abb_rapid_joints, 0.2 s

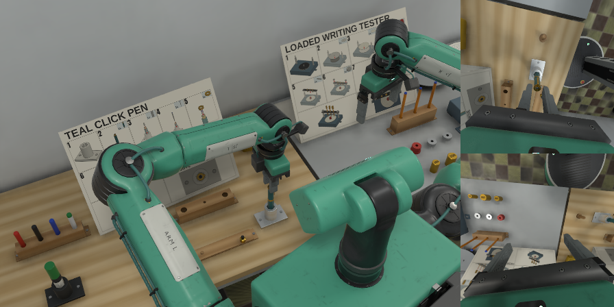R joints 116 87 -89 123 -74 112 -141, 389 -452 1070, 0 0 -100, 0 100 0, 110. L joints 112 -2 -103 98 -68 75 -11, 438 -138 968, -1 2 -100, -97 25 2, 22. Torso joints 561. Camera -212 424 2035, 55 -38 -74, -61 -79 -5
T_ROB_R: MoveAbsJ [115.6,87.0,-88.8,122.7,-73.7,111.5,-141.2], vmax, fine, tool0;
T_ROB_R: g_MoveTo 110.0;
T_ROB_L: MoveAbsJ [112.4,-1.6,-103.0,97.6,-68.3,75.3,-11.0], vmax, fine, tool0;
T_ROB_L: g_MoveTo 21.8;
Set_torso [561.4];

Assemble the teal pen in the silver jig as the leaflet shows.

T_ROB_R: MoveAbsJ [115.6,86.9,-88.8,122.7,-73.7,111.6,-141.1], vmax, fine, tool0;
T_ROB_L: MoveAbsJ [113.2,0.2,-102.5,99.2,-67.8,75.9,-11.0], vmax, fine, tool0;
T_ROB_L: g_MoveTo 21.7;
